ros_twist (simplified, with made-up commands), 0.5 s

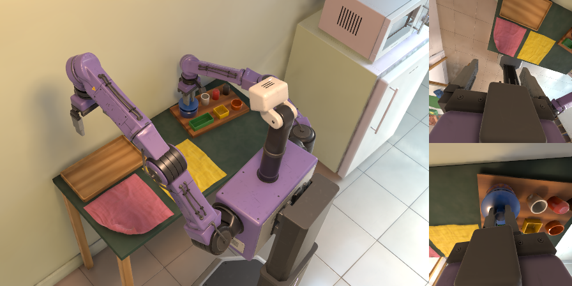R 641 -311 96, 0 0 -100, 0 -100 0, 21. L 519 277 543, 0 0 -100, 0 -100 0, 94. Base. Camera -324 854 1672, 36 -52 -78, -77 -63 7

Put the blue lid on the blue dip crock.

right_twist: {linear: {x: 0.001, y: -0.001, z: -0.036}, angular: {x: 0.00, y: 0.00, z: 0.00}}
right_gripper: {position: 0.000}
left_twist: {linear: {x: 0.000, y: 0.000, z: 0.000}, angular: {x: 0.00, y: 0.00, z: 0.00}}
left_gripper: {position: 0.094}
cmd_vel: {linear: {x: 0.000, y: 0.000}, angular: {z: 0.000}}
